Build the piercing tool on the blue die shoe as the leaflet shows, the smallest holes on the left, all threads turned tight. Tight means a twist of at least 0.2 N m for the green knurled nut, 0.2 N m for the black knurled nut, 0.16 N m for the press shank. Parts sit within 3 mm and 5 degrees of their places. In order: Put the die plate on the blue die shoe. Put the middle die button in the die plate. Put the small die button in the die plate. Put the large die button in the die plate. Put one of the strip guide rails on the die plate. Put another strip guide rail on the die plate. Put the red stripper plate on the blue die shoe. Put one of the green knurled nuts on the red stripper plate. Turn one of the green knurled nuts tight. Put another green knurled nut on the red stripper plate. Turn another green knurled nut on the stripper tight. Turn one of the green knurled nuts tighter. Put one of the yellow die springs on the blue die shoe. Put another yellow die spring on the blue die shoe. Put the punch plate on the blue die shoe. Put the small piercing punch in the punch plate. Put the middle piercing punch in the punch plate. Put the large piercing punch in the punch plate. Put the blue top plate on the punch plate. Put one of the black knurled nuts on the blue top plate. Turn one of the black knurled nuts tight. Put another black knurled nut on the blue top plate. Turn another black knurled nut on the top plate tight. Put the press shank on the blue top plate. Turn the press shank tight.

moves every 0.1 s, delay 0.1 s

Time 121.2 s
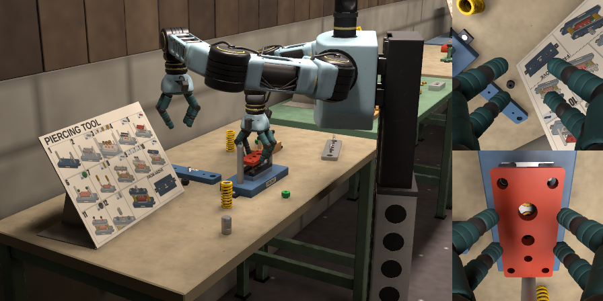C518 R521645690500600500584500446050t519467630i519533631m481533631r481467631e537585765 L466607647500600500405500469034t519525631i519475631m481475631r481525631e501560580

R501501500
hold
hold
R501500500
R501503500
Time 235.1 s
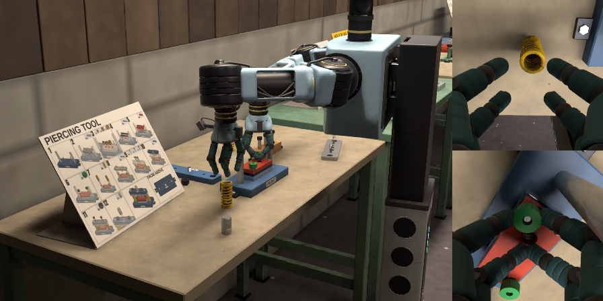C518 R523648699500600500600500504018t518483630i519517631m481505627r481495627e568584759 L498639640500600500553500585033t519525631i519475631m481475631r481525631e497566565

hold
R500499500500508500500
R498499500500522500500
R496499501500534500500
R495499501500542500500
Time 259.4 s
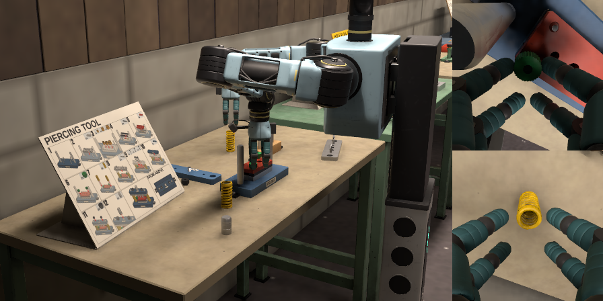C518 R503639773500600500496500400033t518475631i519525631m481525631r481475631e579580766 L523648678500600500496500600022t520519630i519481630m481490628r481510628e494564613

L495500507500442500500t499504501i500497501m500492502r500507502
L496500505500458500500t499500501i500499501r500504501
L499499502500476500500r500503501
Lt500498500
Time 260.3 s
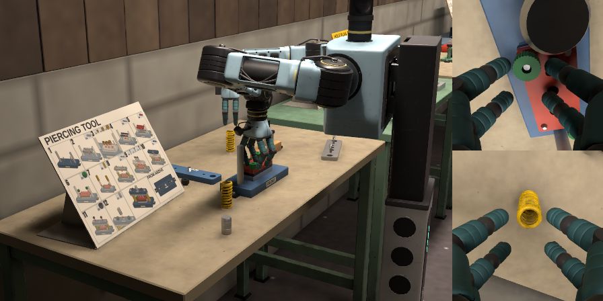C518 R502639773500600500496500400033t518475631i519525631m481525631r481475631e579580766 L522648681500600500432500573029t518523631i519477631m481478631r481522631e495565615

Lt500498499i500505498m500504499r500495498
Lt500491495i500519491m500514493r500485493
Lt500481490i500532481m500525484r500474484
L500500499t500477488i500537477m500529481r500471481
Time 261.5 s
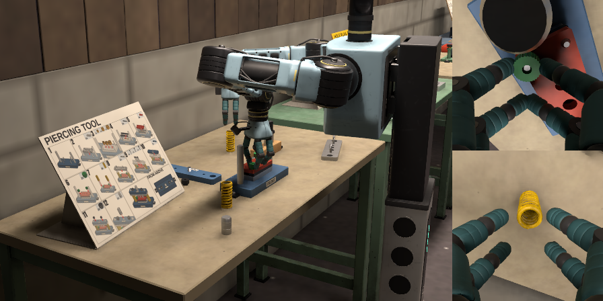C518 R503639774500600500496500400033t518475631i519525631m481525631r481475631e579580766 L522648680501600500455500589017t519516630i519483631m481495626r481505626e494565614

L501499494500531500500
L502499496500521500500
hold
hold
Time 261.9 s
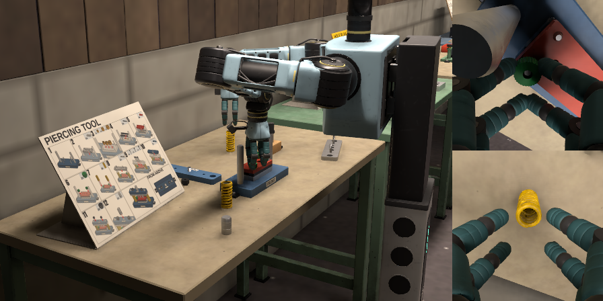C518 R502639773500600500496500400033t518475631i519525631m481525631r481475631e579580766 L522648678500600500485500599015t519515629i519484631m481495626r481505626e494565613

hold
hold
L504499498500510500500
L504499496500520500500
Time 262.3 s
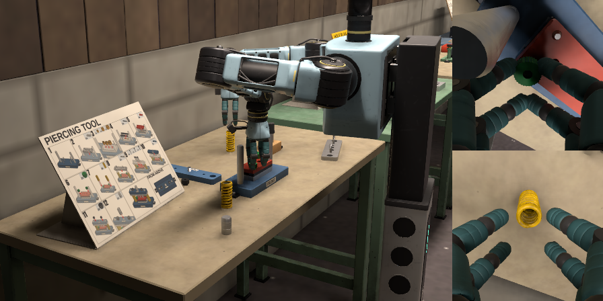C518 R502639773500600500496500400033t518475631i519525631m481525631r481475631e579580766 L522648678500600500487500599015t519515629i519484631m481495626r481505626e494565613

L504499495500529500500e500497499
L504499495500531500500
L506499495500523499500
hold
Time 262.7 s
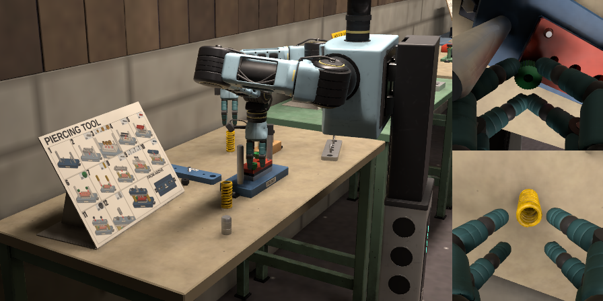C518 R502639773500600500496500400033t518475631i519525631m481525631r481475631e579580766 L521648677500600500516500599012t520514629i519486630m481495626r481505626e494564612

hold
Lt498478489i501535477
hold
L508499498500501500500
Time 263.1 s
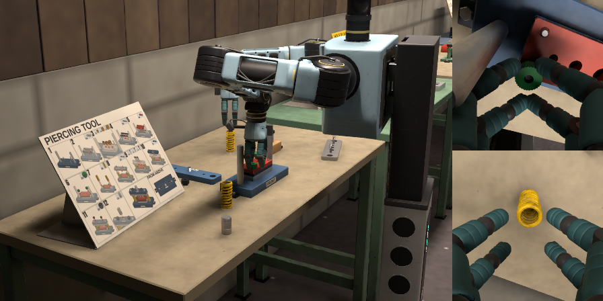C518 R502639773500600500496500400033t518475631i519525631m481525631r481475631e579580766 L520648677500600500523500597010t520514629i519487630m481495626r481505626e494564612

Lt500489495i500519491m500513493r500487493
Lt501501500i500498500m500501500r500501500
L510498499500490499500t500503500i500496500m500498500r500502500
L509499502500472499500t500504500i500495500m500496500r500504500
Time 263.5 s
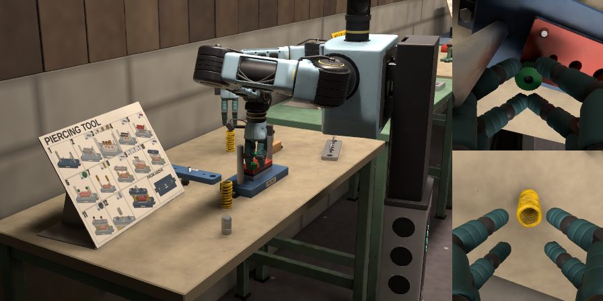C518 R502639773500600500496500400033t518475631i519525631m481525631r481475631e579580766 L521648677500600500524500597013t521515629i519485630m481494627r481507627e494564612

L506499505500456500500t499505500i500495500m500492501r500508501
L501500507500446500500t499506501i500496500m500489503r500511503
L497500508500442500500t498506501i500496500m500489503r500511503
L496500507500441500500t499502501i500498501m500492503r500508503
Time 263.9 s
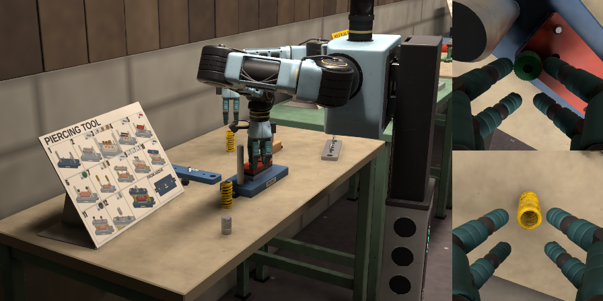C518 R503639773500600500496500400033t518475631i519525631m481525631r481475631e579580766 L523648678500600500486500599026t520521630i519479631m481487628r481513628e494564613

L497500506500451501500m500495502r500505502
L499500503500468501500m500497501r500503501
hold
Lm500498500
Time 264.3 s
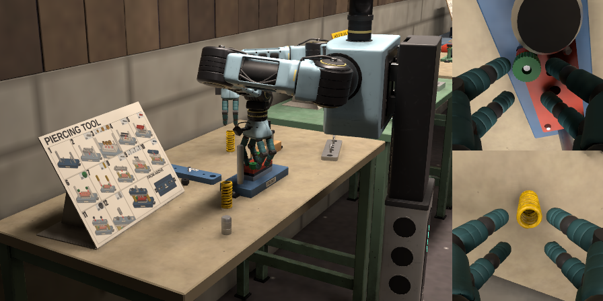C518 R502639773500600500496500400033t518475631i519525631m481525631r481475631e579580766 L522648681500600500434500575030t519523631i519477631m481479631r481521631e495565615

Lr500501500
hold
Lt500495500i500507499m500505500r500494500
Lt500488500i500512499m500511500r500489500
Lt500493500i500506499m500506500r500494500
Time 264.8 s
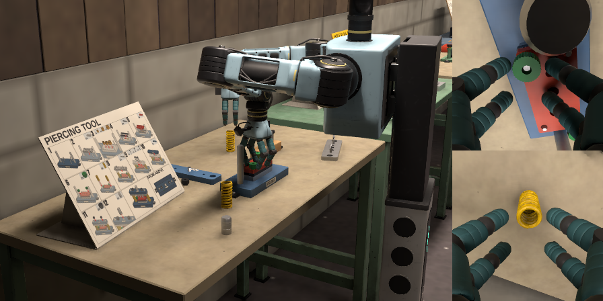C518 R502639773500600500496500400033t518475631i519525631m481525631r481475631e579580766 L521648681500600500432500573027t519522631i519478631m481478631r481521631e495565615

Lt500495497i500512495m500509496r500491496
Lt500486492i500527486m500521488r500479488
Lt500477487i500539476m500531479r500469479
Li500537477m500524484r500476483
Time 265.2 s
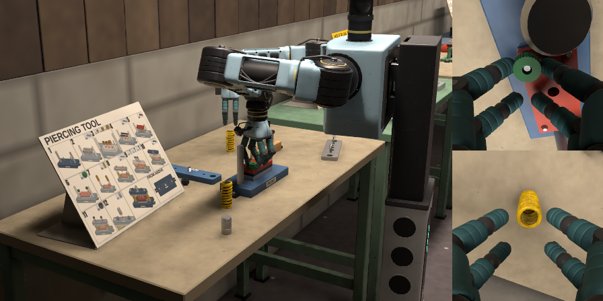C518 R502639773500600500496500400033t518475631i519525631m481525631r481475631e579580766 L522648681500600500432500573019t519517630i519482631m481492627r481508627e495565615

Lt500475488i500539476m500523485r500477485
L501498499501502500500m500523486
L502498498501511500500t499476489
L503498497501522500500
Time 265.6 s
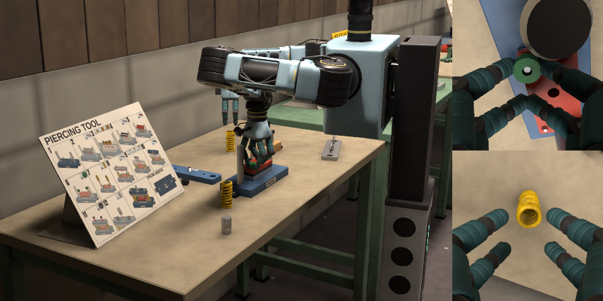C518 R502639773500600500496500400033t518475631i519525631m481525631r481475631e579580766 L521648681500600500433500574017t519516629i519483631m481495626r481505626e495565615

L504498495500531500500
L504498494500535500500e500498499
L502499493500537500500e500496498
L502499493500535500500
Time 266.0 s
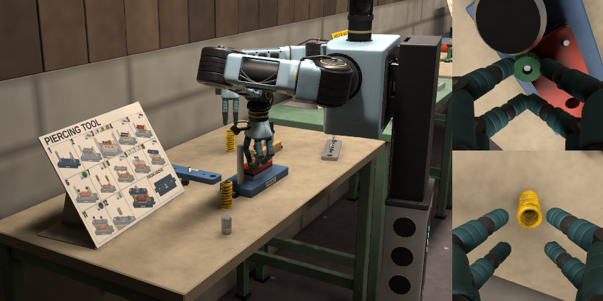C518 R503639773500600500496500400033t518475631i519525631m481525631r481475631e579580766 L522648680500600500459500591017t519516630i519483631m481495626r481505626e494565614

L501499495500526500500
hold
hold
hold
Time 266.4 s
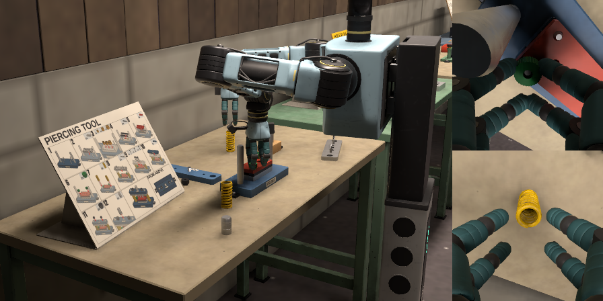C518 R502639773500600500496500400033t518475631i519525631m481525631r481475631e579580766 L522648678500600500484500599016t519516630i519484630m481495626r481505626e494564613

hold
hold
L504499498501511500500
L504499496501522500500
L503499495500531500500
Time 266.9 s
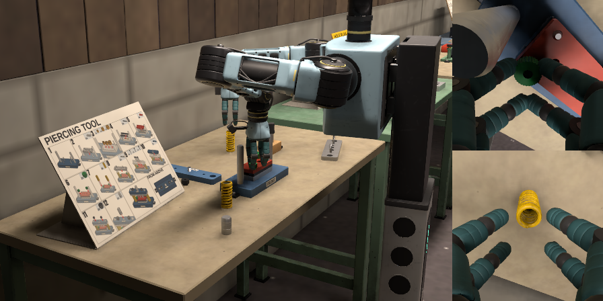C518 R502639773500600500496500400033t518475631i519525631m481525631r481475631e579580766 L522648678500600500488500599016t519516630i519484630m481495626r481505626e494564613

L503499494500532500500
L506499495500524499500
hold
hold
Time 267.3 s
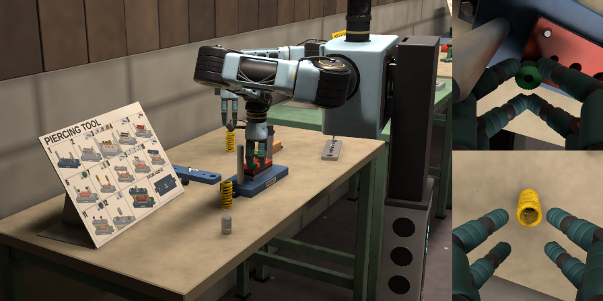C518 R502639773500600500496500400033t518475631i519525631m481525631r481475631e579580766 L521648677500600500516500599012t519515629i519486630m481495626r481505626e494564612

L508499498500503500500
hold
hold
L510498497500500499500t500490495i500518491m500512493r500487493
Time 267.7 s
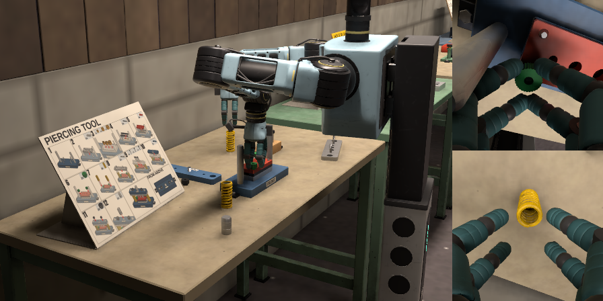C518 R502639773500600500496500400033t518475631i519525631m481525631r481475631e579580766 L520648677499600500525500597008t519512629i519489629m481495626r481505626e494564612

L510498498500496499500t500501500i500499500m500501500r500501500
L510498500500481499500t500503500i500497500m500498500r500502500
L509499503500464499500t499504500i500496500m500496500r500504500
L506499506500450500500t499505500i500496499m500491501r500508501
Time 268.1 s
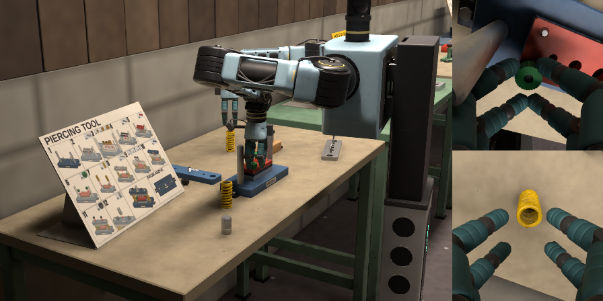C518 R502639773500600500496500400033t518475631i519525631m481525631r481475631e579580766 L521648677500600500520500598016t520516629i519484630m481494627r481507627e494564612

L501500508500443500500t499505501i500496500m500489503r500510503
L497500508500440500500t499505501i500495500m500489503r500510503
L496500507500443500500t499502501i500497501m500492503r500508503e502498506
L497500504500459500500m500495502r500506502e502499506
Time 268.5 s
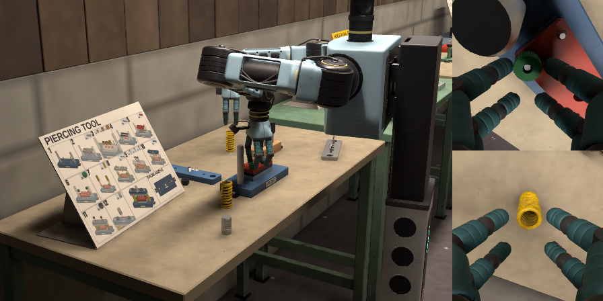C518 R503639773500600500496500400033t518475631i519525631m481525631r481475631e579581766 L522648679500600500463500593028t519523630i519479630m481483629r481516629e494565614

L499499502500477500500m500497501
Lm500498501
hold
hold
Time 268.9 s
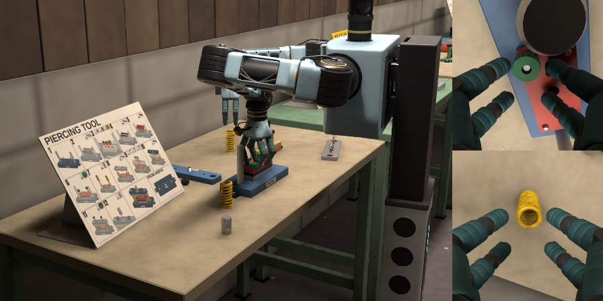C518 R502639773500600500496500400033t518475631i519525631m481525631r481475631e579580766 L522648681500600500433500574030t518523631i519477631m481478631r481522631e495564615

hold
L501500498t500489500i500512500m500511500r500489500
hold
Lt500498500i500504499m500504499r500497499
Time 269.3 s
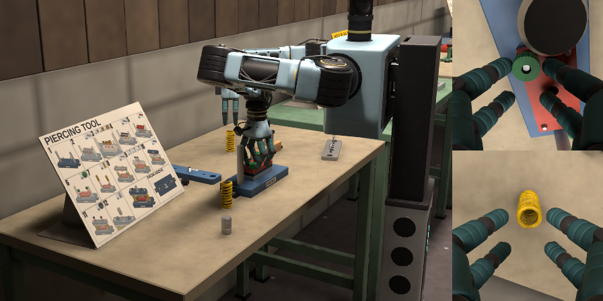C518 R502639773500600500496500400033t518475631i519525631m481525631r481475631e579580766 L522648681501600500432500573021t518518631i519480632m481482631r481517631e495564615

Lt500491495i500517492m500514493r500487493
Lt501481489i500531482m500526484r500475484
Lt501476487i500537477m500530479r500470480
Lt500477488m500522484r500478485
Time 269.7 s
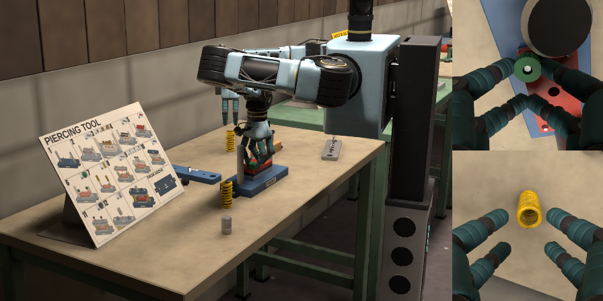C518 R502639773500600500496500400033t518475631i519525631m481525631r481475631e579580766 L522648681501600500432500574018t519517630i519483631m481495626r481506626e495564615

Lt500477490i500535480m500521487r500479488
L502499499500506501500t499480492i500532483m500518490r500482490
L503499498500517501500t500479491i500533482m500519489r500480489
L503499496500527500500t500476488i500536478m500523485r500477485
L503499495500533500500t500477489i500535479m500522485r500479486
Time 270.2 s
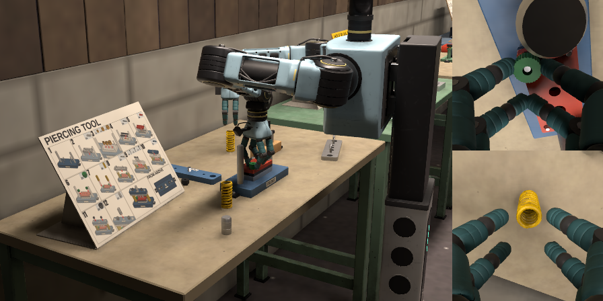C518 R502639773500600500496500400033t518475631i519525631m481525631r481475631e579580766 L522648680500600500437500577018t519517630i519483631m481495627r481505626e495564615

L502499494501535500500t499479490i500533481m500520487r500481488
L502499493501536500500t499477489i500536478m500523484r500478485
L501499494500531500500t499476488i501538476m500525483r500476484
L501499496500520500500i501538476
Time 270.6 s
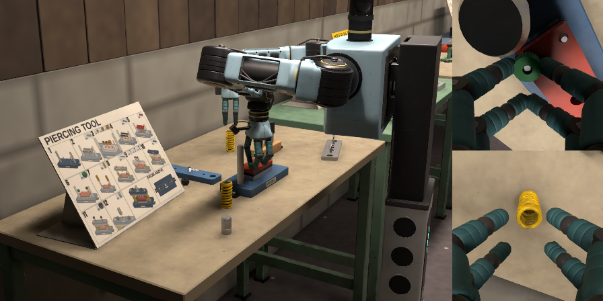C518 R502639773500600500496500400033t518475631i519525631m481525631r481475631e579580766 L522648679500600500469500595018t519516630i519483631m481495627r481505626e494565614

Li501537477
L504499499500504500500
hold
hold
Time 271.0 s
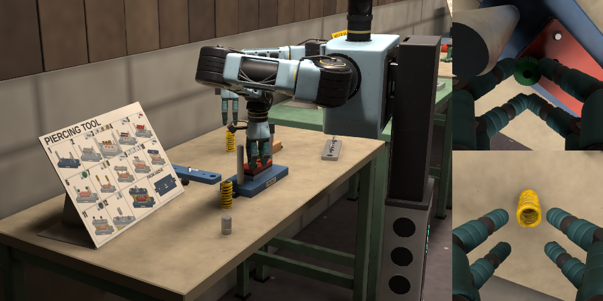C518 R502639773500600500496500400033t518475631i519525631m481525631r481475631e579580766 L522648678500600500485500599016t519516629i519484630m481495626r481505626e494565613

hold
L504499498500510500500
L504499496500520500500i501537477
L503499495500528500500i501537476
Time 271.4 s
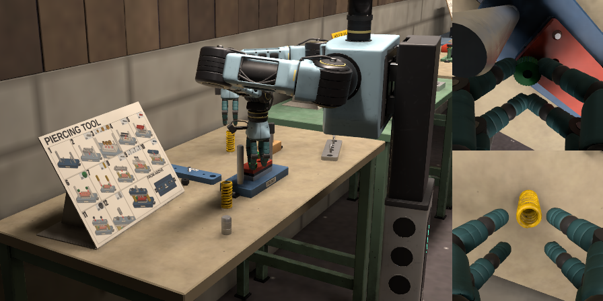C518 R502639773500600500496500400033t518475631i519525631m481525631r481475631e579580766 L522648678500600500488500599016t519516629i519484630m481495626r481505626e494565613

L503499494500530499500i501537477
L505499495500523499500i502535477
Li502534478
Li502534478
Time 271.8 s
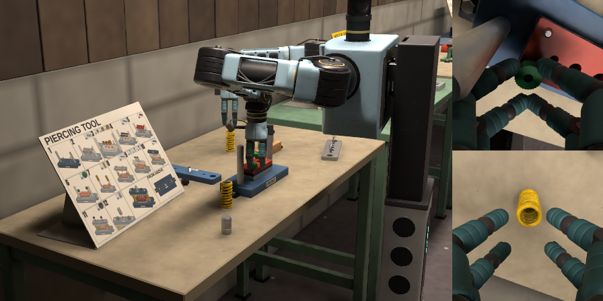C518 R502639773500600500496500400033t518475631i519525631m481525631r481475631e579580766 L521648677500600500517500599012t520514629i519486630m481495626r481505626e494565612

Li502534478
Li502534478
Li502534478
Lt499488496i501519492m500513493r500487493
Lt500501500i500499500m500499500r500499500
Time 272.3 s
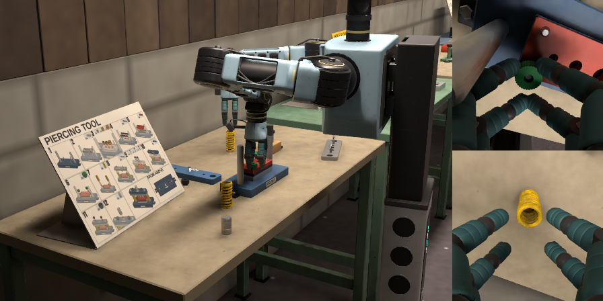C518 R502639773500600500496500400033t518475631i519525631m481525631r481475631e579580766 L521648677500600500522500598012t520514629i519486630m481495626r481505626e494565612

L507499500500490500500t500502500i500498500m500498500r500502500
L507499503500471500500t500503500i500497500m500497500r500504500
L504500506500453500500t499502500i500498500m500497500r500504500e502499507
L500500508500442500500i500500499
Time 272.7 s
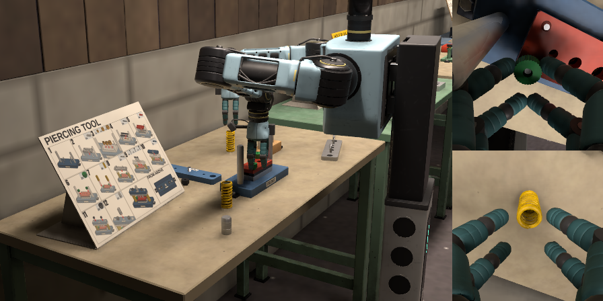C518 R502639773500600500496500400033t518475631i519525631m481525631r481475631e579580766 L522648677500600500517500599020t520518630i519482631m481492627r481507627e494565612

L497500508500438500500t500501499i500500499
L496500507500437501500
L497499506501447501500t500499500i500501499
L498499503501466500500t500498500
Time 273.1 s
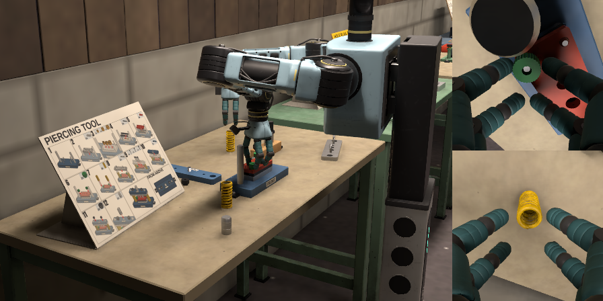C518 R502639773500600500496500400033t518475631i519525631m481525631r481475631e579580766 L522648680500600500449500586024t520520629i519480630m481490627r481510627e495564615

hold
L500500499500494500500
hold
hold
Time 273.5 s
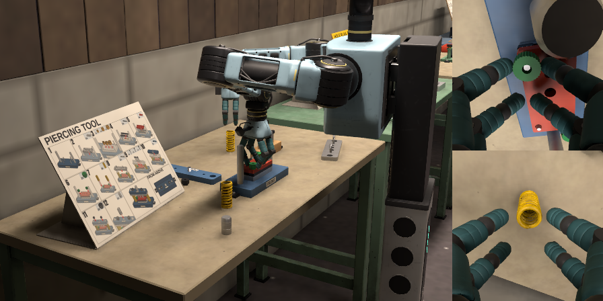C518 R502639773500600500496500400033t518475631i519525631m481525631r481475631e579580766 L521648681500600500426500568023t520519629i519480630m481490627r481510627e495565615

Li500502500
Lt499503502i500498501m500497504r500503504
L501499499i500497501
Lt499503501m500499503r500502503
Lt499499500i500501500m500499500r500502501
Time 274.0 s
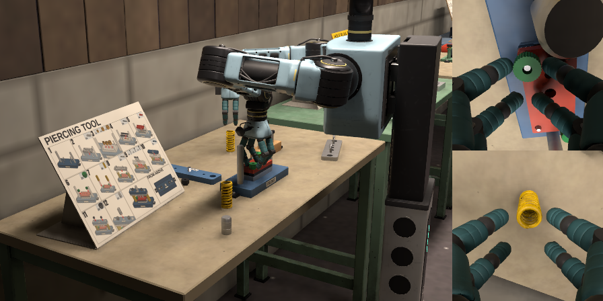C518 R502639773500600500496500400033t518475631i519525631m481525631r481475631e579580766 L521648681500600500426500567027t519521631i519478631m481487631r481513630e495565615

Lt500488496i500517495m500514493r500486494
Lt500496500i500504500m500502500r500498500
Lt500499500i500502500m500501500r500498500
Lt500489496i500518493m500512494r500487494
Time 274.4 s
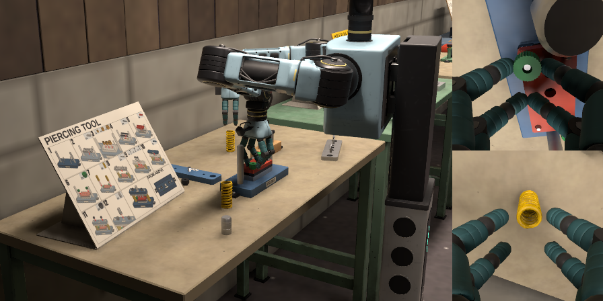C518 R502639773500600500496500400033t518475631i519525631m481525631r481475631e579580766 L521648681500600500426500567021t519518630i519481630m481493628r481507629e495565615

Lt500479490i500532483m500527482r500473482
Lt500476487i500537478m500530478r500470478
Lt500477488m500528479
Lt500476488i500537478m500529479r500471479
hold
Lt499477489
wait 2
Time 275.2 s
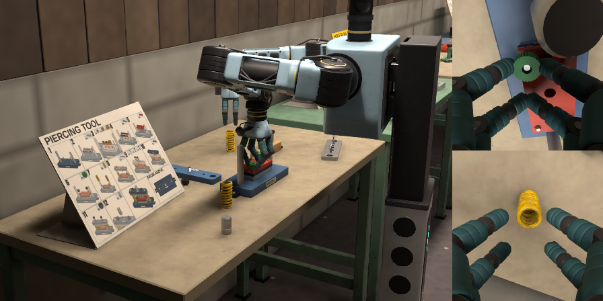C518 R502639773500600500496500400033t518475631i519525631m481525631r481475631e579580766 L521648681500600500426500567018t519516629i519482630m481495628r481505628e495565615

L501499499500501500500
L501499499500504500500
L502499498500507500500
L502499498500510500500
L502499498500510500500
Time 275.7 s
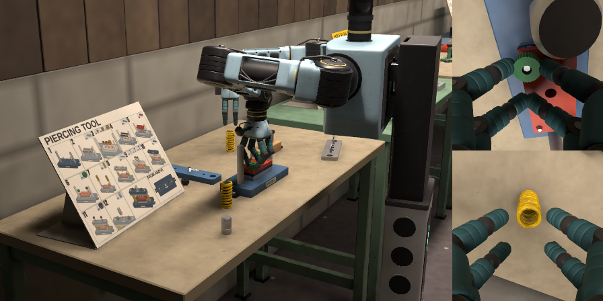C518 R502639773500600500496500400033t518475631i519525631m481525631r481475631e579580766 L521648681500600500428500569018t518516629i519482630m481495628r481505628e495565615

L502499499501508500500
hold
hold
hold
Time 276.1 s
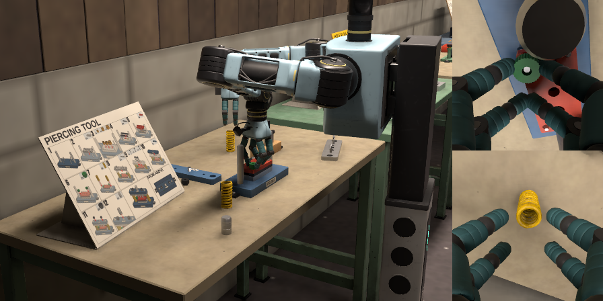C518 R502639773500600500496500400033t518475631i519525631m481525631r481475631e579580766 L521648680500600500434500575017t519516629i519482630m481495628r481505628e495565615

hold
L502499499500504500500
L502499499500507500500
L503499498500510500500
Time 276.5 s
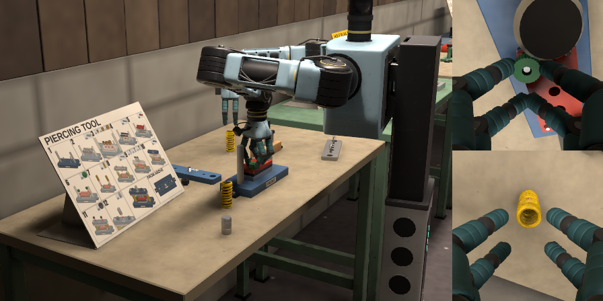C518 R502639773500600500496500400033t518475631i519525631m481525631r481475631e579580766 L521648680500600500436500577017t519516629i519482630m481495628r481505628e494565615

L503499498500510501500
L502499498500508501500
hold
hold
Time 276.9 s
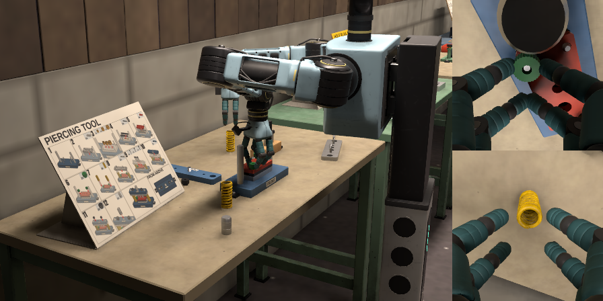C518 R502639773500600500496500400033t518475631i519525631m481525631r481475631e579580766 L522648680500600500443500582017t518516629i519482630m481495628r481505628e495565615

hold
hold
L501499498500504500500
L501499498500507500500
L502499498500510500500
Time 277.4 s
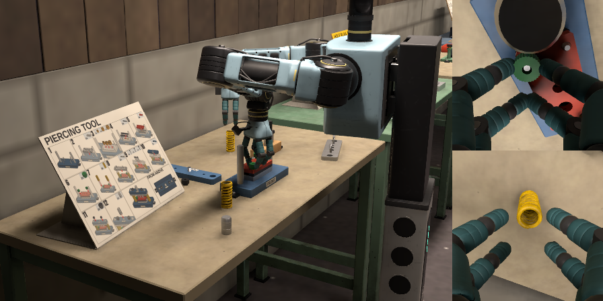C518 R502639773500600500496500400033t518475631i519525631m481525631r481475631e579580766 L522648680500600500445500583017t518516629i519482630m481495628r481505628e495565615

L502499498500510500500
L501499498500508500500
hold
hold
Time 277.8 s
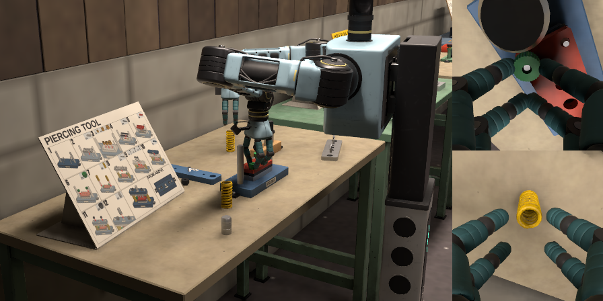C518 R502639773500600500496500400033t518475631i519525631m481525631r481475631e579580766 L522648680500600500453500588017t519516629i519482630m481495628r481505628e494565615

Li500537477
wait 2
L501500498501504500500
L501500498501507500500
L501499497500510500500
